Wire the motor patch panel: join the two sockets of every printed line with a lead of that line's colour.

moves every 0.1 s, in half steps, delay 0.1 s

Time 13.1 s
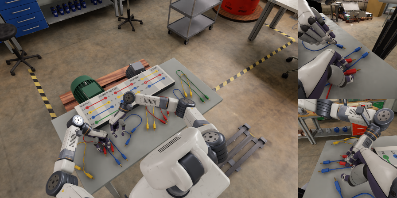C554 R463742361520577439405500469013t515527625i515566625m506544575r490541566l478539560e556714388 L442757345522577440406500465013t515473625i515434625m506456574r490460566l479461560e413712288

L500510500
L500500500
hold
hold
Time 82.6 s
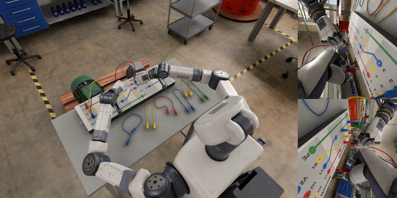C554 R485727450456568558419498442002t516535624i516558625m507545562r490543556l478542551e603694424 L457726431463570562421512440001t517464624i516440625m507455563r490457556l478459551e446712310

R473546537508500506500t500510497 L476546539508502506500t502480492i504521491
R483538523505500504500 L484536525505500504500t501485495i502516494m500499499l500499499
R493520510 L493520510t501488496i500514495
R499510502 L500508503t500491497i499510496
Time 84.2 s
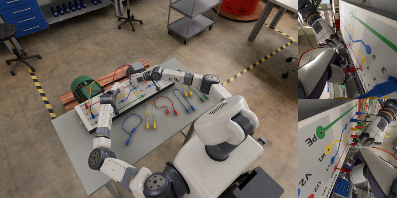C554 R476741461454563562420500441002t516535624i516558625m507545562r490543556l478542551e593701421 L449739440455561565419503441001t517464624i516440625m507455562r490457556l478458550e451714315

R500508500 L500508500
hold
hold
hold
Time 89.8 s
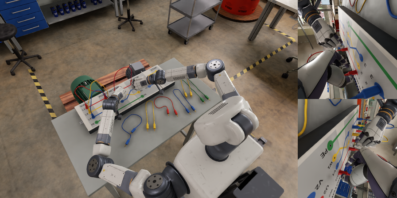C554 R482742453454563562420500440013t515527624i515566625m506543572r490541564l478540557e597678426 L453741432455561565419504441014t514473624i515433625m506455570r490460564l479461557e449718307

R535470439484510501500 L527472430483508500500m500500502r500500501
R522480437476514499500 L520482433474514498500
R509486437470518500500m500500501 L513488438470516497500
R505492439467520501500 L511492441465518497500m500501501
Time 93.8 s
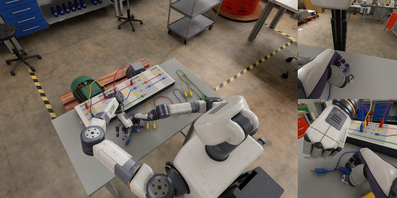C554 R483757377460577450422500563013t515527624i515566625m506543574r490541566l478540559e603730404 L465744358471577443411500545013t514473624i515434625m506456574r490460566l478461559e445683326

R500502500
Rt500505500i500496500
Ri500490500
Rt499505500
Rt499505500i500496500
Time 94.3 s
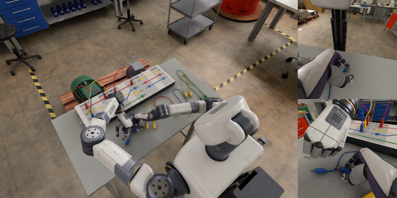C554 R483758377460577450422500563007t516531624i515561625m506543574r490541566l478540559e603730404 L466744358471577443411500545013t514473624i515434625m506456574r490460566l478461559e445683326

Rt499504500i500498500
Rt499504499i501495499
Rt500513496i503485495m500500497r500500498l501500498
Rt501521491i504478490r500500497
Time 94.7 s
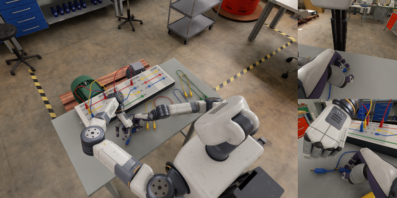C554 R483758377460577450422500563003t516532625i516558626m506544574r490541566l478540559e603730404 L466744358471577443411500545013t514473624i515434625m506456574r490460566l478461559e445683326

R500500500t500516494i502485493m500500497l501501497
R502490501t500513495i501487494m500500497r500500497
R509476502t500509497i500491496m500500497r500500497l501500498 L503502502
R534464501m500500497l500500498 L519508511500498500500e511496513
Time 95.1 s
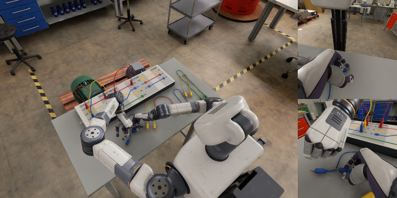C554 R484756377460577450422500563002t516533624i516556625m506544570r490541562l479540556e603730404 L465744358471577443411500545013t514473624i515434625m506456574r490460566l478461559e445683326

R561458498t501510497m500500497r500500497l500500498 L535514523e525492533
R576460499m500500497l500500498 L541516528500498500500e530494537
R573468499t502513496i502488496m500500497r500501497l500501498 L540516527500498500500e531490535
R546482499t502515495i503486495m500500497l500501498 L524510515
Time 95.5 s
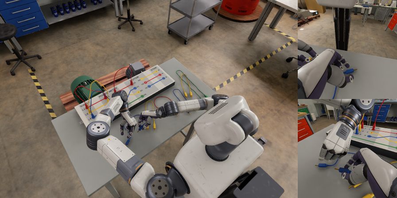C554 R497748377459577450423500563002t516533624i516556625m506544566r490540559l479540553e613726407 L473747363472576442410501544013t514473624i515434625m506456574r490460566l478461559e450682331

R516494499t502513496i502488496m500500497r500501498l500501498
R501500498t501510497i501490497m500501498r500501498 L498502499
Rm500501498
Rr500501499
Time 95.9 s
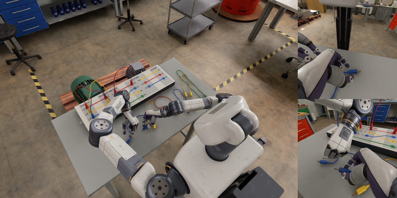C554 R500747377460577450423500563003t516533624i516557625m506545563r490542556l478542551e619724407 L474748364472577442410501544013t514473624i515434625m506456574r490460566l478461559e452681334

R502500501r499501499
R503500502 L501502498
R511500508 L503512490500508500500
R519500514 L505522479500516500500
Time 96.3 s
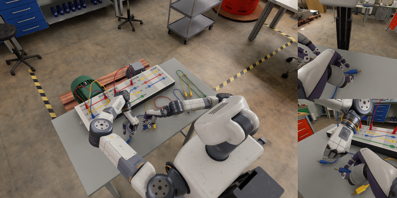C554 R501746377460577450422500563003t516533624i516557625m506545562r490543556l478542551e619724407 L475748364472577442410500544013t514473624i515434625m506456574r490460566l478461559e452681334

R519500514 L510534473502520501500
R513500509 L510538473502518501500
R506500505 L504534481500510500500
L499524492
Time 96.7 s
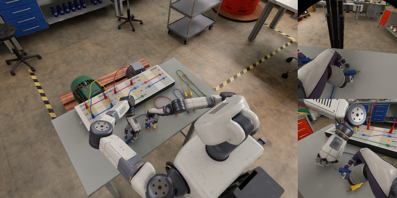C554 R505746380459577450422500563003t516533624i516557625m506545562r489543556l478542551e624721408 L476755358464577447417500556013t514473624i515434625m506456574r490460566l478461559e452684333

L498512499
hold
hold
Lt499495500i500505500
Lt499490500
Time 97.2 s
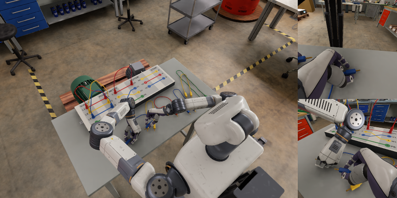C554 R505746380460577450422500563003t516533624i516557625m506545562r489543556l478542551e624721408 L476758358464577447417500556013t516473624i515434625m506456574r490460566l478461559e452686333

Lt499495500i500505500
Lt499495500i500505500
Lt499497499i500504499
Lt500486495i502514495m500500498r500500498l501500499
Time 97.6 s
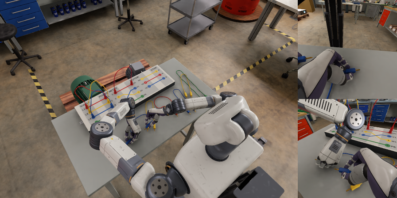C554 R505746380460577450422500563003t516533624i516557625m506545562r489543556l478542551e624721408 L476758358464577447417500556004t516467625i515439626m506456574r490460566l478461559e452686333

Lt502478491i504521491m500500497r500500497l501500497
Rt502510497 Lt500486496i502512496m500500497
L500498500t500490497i502510497m500500497r500500497l501500497
L498486499m500500497r500500497
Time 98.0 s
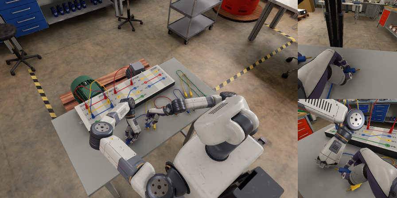C554 R505746380460577450422500563003t516533624i516557625m506545562r489543556l478542551e624721408 L476758358464577447417500556000t516464624i516441625m506456572r490460564l479461557e452686333

L498472499m500500497l501499498e494478501
L495454496m500500497r500500497l500500498
L492444494
L492460494m500500497r500499497l500500498
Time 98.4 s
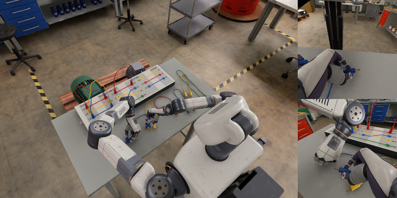C554 R505746380460577450422500563003t517533624i516557625m506545562r489543556l478542551e624721408 L476752358464577447417500556001t516464624i516441625m507456568r490460560l479460554e451682332

L497482498
Lt501490497m500500497l500499499
Lr499499499l500499499
L500500500
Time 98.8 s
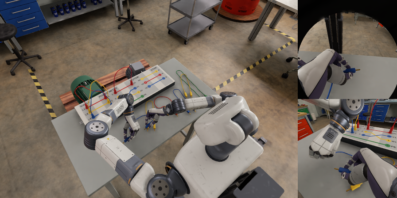C554 R505746380460577450422500563003t517533624i516557625m506545562r489543556l478542551e624721408 L475746357464577447417500556001t516464624i516441625m507456565r490459557l479460552e449679330

Lm500499499r500499499l500499499
hold
R499494502506498499500 L499494504504498501500
R500486507512494501500 L500486507510494500500r499499499l500499500
R498474513520488500500 L498474513520488500500
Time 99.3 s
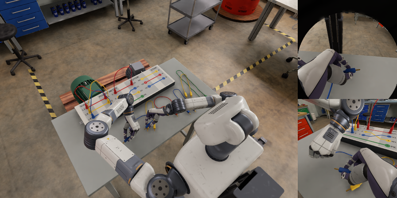C554 R505746380460577450422500563003t517533624i516557625m506545562r489543556l478542551e624721408 L475746357464577447417500556002t516464624i516441625m507455563r490458556l478459551e448678330

R498466516527486500500e487464528 L497464518526484499500
R497460518530484500500e487460528 L496458522531482498500e473458465
R497456520533482499500e487462525 L498458523531480498500
R497456520533480499500 L499458522531480498500
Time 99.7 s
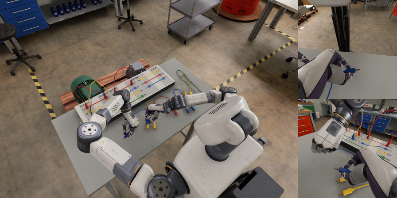C554 R504739384464585462416488554003t517533624i516557625m506545562r489543556l478542551e622714413 L474739361470586459411490545002t516464624i516441625m507455563r489457556l478458551e443672324

R497458520533480499500 L499458522533480499500
R497458520533480499500 L498456523533480499500
R499458522534480501500 L498458523533480499500t502490497
R497462525534482500500 L497462525533480499500
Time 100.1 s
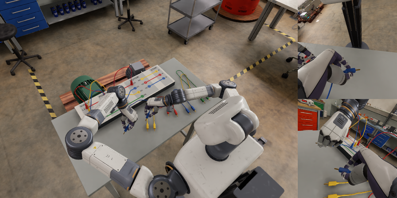C554 R504730389469593480410478536003t517533624i516557625m506545562r489543556l478542551e619707418 L474730367475594477406482528002t516464624i516441625m507455563r489457556l478458551e438665315

R496468529533482499500 L497468528533480499500
R491480536533482499500 L496480532531480498500e488486466
R487490545533482499500 L493490540532480497500
R485500551532482501500i502488495 L492498541533482499500
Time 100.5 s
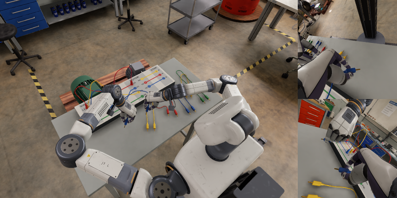C554 R503724397470596500406471516003t517533624i516557625m506545562r489543556l478542551e617700421 L474724374478597497403478509002t517465624i517441625m507455563r489457556l478458551e434662306

R484500555533480502500t501509498i502489496 L492502544533480499500
R485502554533480499500t501512497i502487495 L495502544533480499500t502489496i501511496
R484502553533482499500t501515495i503485494 L494502545534480498500
R484502553534482501500t501518494i503483493 L494502545534480498500t502486495i502514495
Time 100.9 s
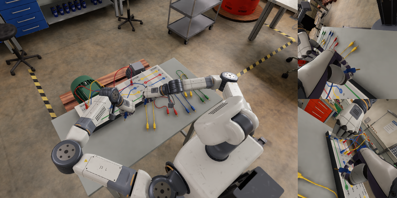C554 R500724409469593519405470495003t517532624i516556625m506545562r489543556l478542551e617696422 L472724384477596517403479489002t517464624i516441625m507455563r489457556l478458551e432663301

R485504554534480501500t502520493i504481491 L492504544533480499500t501489496i502511496
R485504554533480502500t502522492i504478490e498478506 L494504545533480499500t501486495i502513495e494506488
R485504554533482502500t502523491i504477489 L494504545533480499500t501484495i502516494e497506490
R486502557534482501500 L494504545533480499500t501481493i503518492e498508493
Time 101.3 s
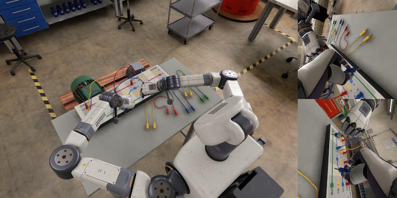C554 R496724421465586537407473474002t517533624i516555625m506545562r489543556l478542551e616692423 L471724395474590536406485470001t518464624i516441625m507455563r489457556l478458551e431666298

R484504555533482499500t502521492i504480490 L494506545533480499500t501479492i504520492
R485504554533482499500t501513496i501486494r500501500 L494506545533480499500t501477490i504523490
R485506554533482499500t502511497i501489495 L494506545533482499500
R481512556530482500500t501509497i501490496 L490512547531484498500
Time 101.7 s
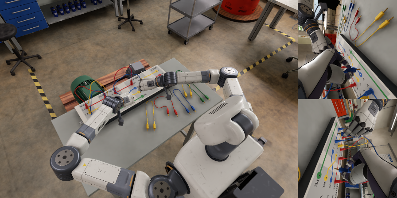C554 R492724434459575552412482456002t516533624i516556625m506545562r489543556l478542551e615688425 L469725406468579552412495453001t517464624i519441625m507455563r489457556l478458551e431668298

R474524555527484500500 L485524551527484500500t504478491i501524489
R468538553522488501500 L476538552522486501500
R467546548517492500500 L470548550517490500500
R473544537512494501500 L476546539512494501500i504523490
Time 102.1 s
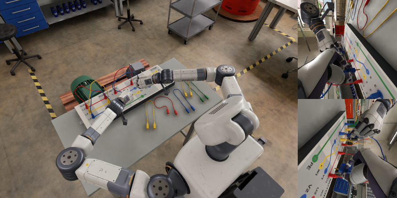C554 R487729446452563561418492444003t517532624i516556625m506545562r490543556l478542551e609686425 L466729417462568563418506444000t517464624i516441625m507455563r489457556l478458551e432679301

R482536524 L484538525507496500500
R492522511503498500500 L492520514t501481492i503520492
R498510503 L496510505t500488496i499513495m500500499
Lt500491497i499510496
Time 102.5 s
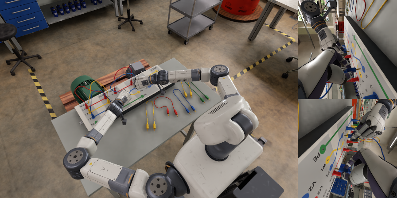C554 R482737452450560563420495441003t517532624i516556625m506545562r490543556l478542551e603686426 L462737423460564565419509442001t518464624i518441625m507455563r489457556l478458551e434688304

hold
hold
Lr500499500
R498502499498500499500 L498502499498500503500
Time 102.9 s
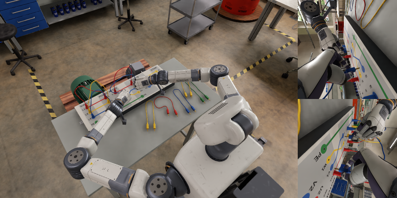C554 R482737452450560563420496441003t517532624i516556625m506545562r490543556l478542551e603686426 L462737423460564565419509441001t518464624i516441625m507455562r489457556l478458551e434688304

R498504499 L498504499497500508500
R498504499498500496500 L500506500496500512500
R498508499498500493500 L503510500495500514500
R497510500 L500510500494500511500t499490497
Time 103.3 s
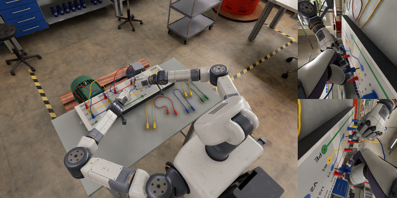C554 R482738452451561562420496441003t517532624i516556625m506545562r490543556l478542551e602685426 L462738423457563564419504441001t518464624i516441625m507455562r490457556l478458551e435688305

R500512500 L498512499
R500510500 L500512500
R500510500 L500510500
R500508500 L500508500
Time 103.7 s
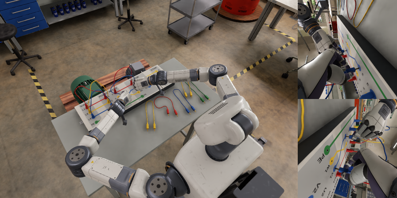C554 R482740452452563562420497441003t517532624i516556625m506545562r490543556l478542551e601686426 L462740423454563563419499441002t517465624i516441625m507455562r490457556l478458551e435689306

hold
hold
Lt500488496i502512496
Lt500489496i502511496
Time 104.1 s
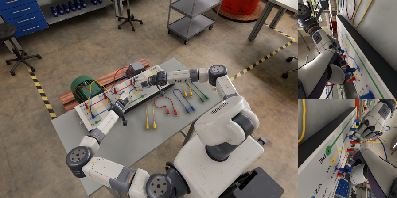C554 R482741452452562562420497441003t516532624i516556625m506545562r490543556l478542551e601686426 L462741423454562563419499441002t517464624i516441625m507455562r490457556l478458551e435689306

Lt500486495i502514495
R499504502t502515495i503486494m500500501 L497504500t501478491i504522491m500500501
R499510502t502516495 L497510500t502471487i506529486
R500516503t502520493i503482492 L497516500t503468484i507532483
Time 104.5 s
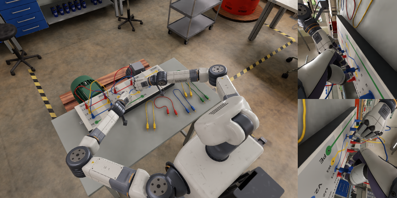C554 R482741452452562562420497441003t516533624i516556625m506545562r490543556l478542551e601686426 L462741423454562563419499441001t517464624i516441625m507455562r490457556l478458551e435689306

R501520506t502523491i503478490 L496520499t503467483i507533481
R501524506t504526489i505475488 L493526500
R501526506t504529487i506472485 L492524501i507534481
R502528507t505531486i506468482 L493528500
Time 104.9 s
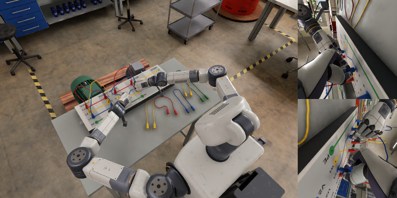C554 R482743452452562562420497441002t515534623i516556625m506545563r490543556l478542551e600687425 L462743423454562563419499442000t516462623i516441625m507455563r490457556l478458551e436691305

R502534507t506533485i507467481 L490534500
R501540508 L487540501
R503546510 L486546502
R503544510 L486546502
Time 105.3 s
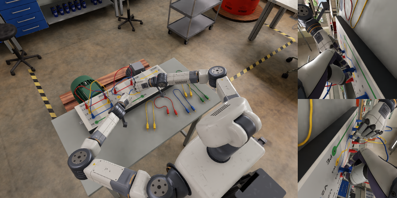C554 R482744452451561562420496440001t514535623i516556625m506545563r490543556l478542551e600688425 L462744423454561565419500442000t514462623i516441625m507455563r490457556l478458551e436693305

Rt506533484e493502500 L487540501
R503542510 L487540501
hold
hold
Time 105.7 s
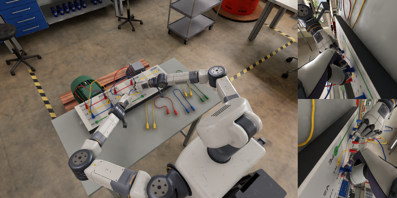C554 R482745452450560562420496440000t513535623i516557625m506545563r490543556l478542551e599687425 L462745423454561565419501442000t513462623i516440625m507455563r490457556l478458551e436694305

hold
R502528507 L490526500
R500514503 L492514501
R499504502 L496504502
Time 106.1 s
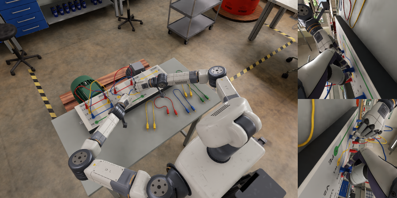C554 R482745452451561562420496440000t513535623i516557625m506545563r490543556l478542551e599687425 L462745423454561564419500442000t513462623i516440625m507455563r490457556l478458551e436694305

R500494500 L498494499
R501492498 L498494499
hold
Rt503530485i506470483m500500499 L500496497
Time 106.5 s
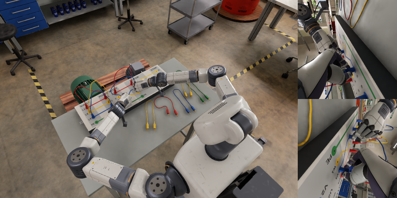C554 R482744452452563562420497441001t515535623i516557625m506545563r490543556l478542551e600687425 L462745423454563563419499442000t515462623i516441625m507455563r490457556l478458551e436692305

Rt504532484i507469482
R501496498t503525489i505474487 Lt502475489i505527488
R501498498t501509497i502491497m500500501 L498500499t500491497i501510497
R501502498t500499500i500501500m500500501 L498502499t500501500i500499500
Rt500497500i499503500 Lt500503500i500497500
R500502497t500495500i499505500 L500502500t500505500i500496500
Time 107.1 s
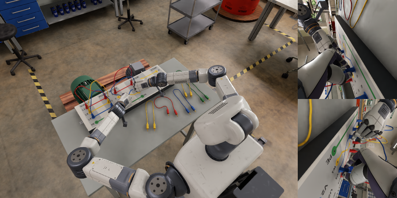C554 R482744452452562562420497441003t514534624i516558625m507545563r490543556l478542551e600687425 L462745423454563563419499441001t515463623i515439625m507455563r490457556l478458551e436692305

R504498491t501494500i499507500m500498503r500498503l500498504 L505500494t501509500i500494499m500502503r500502503l501502503
R513494482m500499503r500499503l500499503 L513494482t500507501m500501503r500501503l500501503
R529482467m500499507r500498506l501498506 L526482462i500499500m500502508r500502506l500501504
R543472452t500500501r500499503 L535472446m500501507r500501503
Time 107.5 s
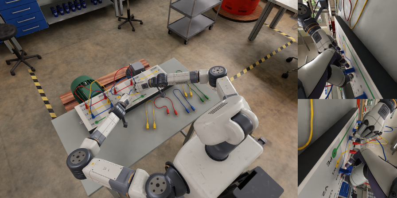C554 R484744450453563562420498441012t515527624i515565625m507544565r490542558l478540554e603689425 L463744421454563563419499441011t515471624i515433625m507456565r490458558l478459553e435692304

R552464446496502499500r500500502l500500503 L539464440496502499500m499500506l501502504
R553464445490504497500m500500502r500500502l500500502 L539466440490504497500m499500502r500500502
R547472450480506493500m500500502 L537472453480506493500m500499502l501501503
R536484457473506490500m500500502r500500502 L532482467473508490500r500500502
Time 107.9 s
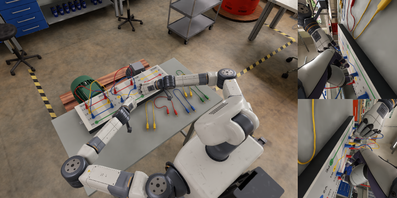C554 R494737439454565560419496442013t515527625i515566625m507543571r490541562l478539558e616691424 L471737408455565561418498443012t515472624i516433625m506457572r490459562l478461557e432691296

R531488461467508488500m500500502r500500502l501500501 L531488475468510489500r500500502e498434526
R530492463465510487500m499500502 L531492481465510487500r500500502e502436531
R532492464465510487500 L530490483464510488500l500500501e507448535
R532492464465510487500r500499501 L529490481464510488500
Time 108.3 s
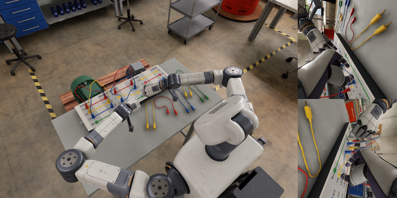C554 R502734429463581546415491449012t515527625i515566625m507543573r490541565l479539559e621687424 L478735402465580548414492449012t515472624i516434625m507456574r490459565l479461559e432678300

R529492464465510487500 L530492480465512487500
R529494464465510487500 L531494481463512486500
R530494463465510487500 L530492483463510486500
R531492465465510487500 L530492483465510487500
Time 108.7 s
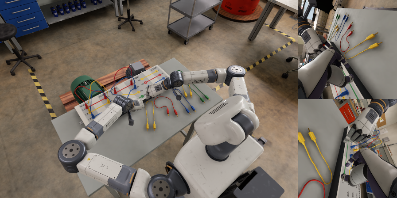C554 R509733420475593526410487458012t515527625i515566625m506543574r490540566l479539559e624685423 L485734397476593527409488460012t515472624i516434625m507456574r490459566l478461560e434673306

R531492465464510488500 L531492481464512488500
R532494464464510488500 L530494483464512488500
R530498465465510487500e515496496 L528500486464510488500
R527502470465510487500e512498497 L523508489464510488500
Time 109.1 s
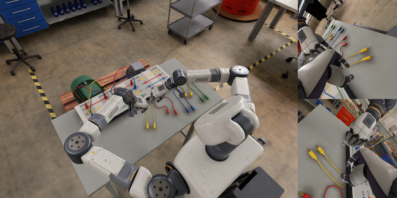C554 R517732411485599502406486469012t515527625i515566625m506543574r490540566l479539559e628684422 L492732392486599503405487471012t515472624i516434625m507456574r490459566l478461560e438673315

R521510475465510487500e510504497 L518518496467510488500
R517518483467510488500e505512496 L512528501467510488500
R515524486465510487500e502516497 L509534504464510488500
R514526488465510487500e500516497 L508536506464512488500
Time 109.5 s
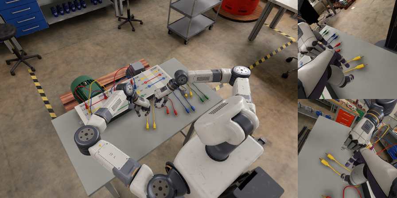C554 R521733405492598480403488479012t515527625i515566625m506543574r490540566l479539559e630685422 L496735389493598481403490480012t515472624i516434625m507456574r490459566l478461560e444677325

R513528489467510488500e500518497 L508538506466512489500
R514528488467510488500e501520496 L508538506466510489500
R512528487467510488500e501520496 L508534506468510489500
R511526488468510489500 L506530505473508490500
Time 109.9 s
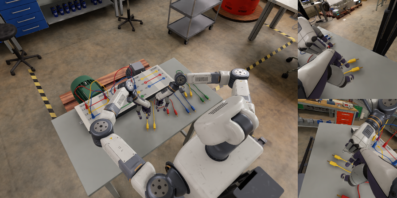C554 R525739401500588453401494490012t515527625i515566625m506543574r490540566l479539559e630689421 L498743390500588453400495492012t515472624i516434625m507456574r490459566l478461560e456685337

R510522490474508491500 L506524502482506494500
R508516493482506494500 L503512500490504497500
R504508495490504497500 L500504500
L500502500
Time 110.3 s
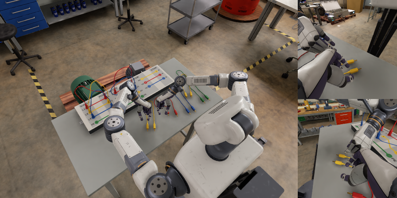C554 R527744399502577437400499497012t515527625i515566625m506543574r490540566l479539559e630692420 L500747390502580440400500497012t515472624i516434625m507456574r490459566l478461560e466691343

L500502500499500502500
hold
hold
hold
